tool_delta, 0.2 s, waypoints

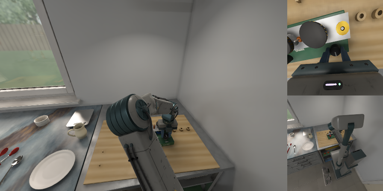R 145 566 492, 0 100 1, 100 0 5, 35. Base. Camera 1539, 0 48 88, 100 0 0

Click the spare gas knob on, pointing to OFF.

R500500509500500500465 B500500500
